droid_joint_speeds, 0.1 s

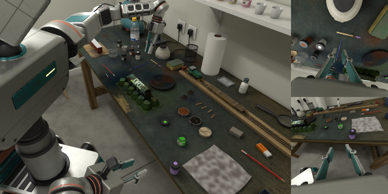R joints 40 46 -37 134 -138 67 -18, 515 -77 74, 40 75 -53, 88 -47 0, 47. L joints 90 92 -73 72 -138 143 -24, 359 736 93, -20 -24 -95, 77 -63 0, 20. Torso joints 195. Camera 642 -446 706, -19 75 -64, 97 25 0

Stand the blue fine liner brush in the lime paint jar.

[0.00, 0.00, 0.00, 0.00, 0.00, 0.00, 0.00, 0.67, 0.56, 0.27, -0.96, 0.55, 0.70, -0.78, 0.75, 0.86, 0.000]
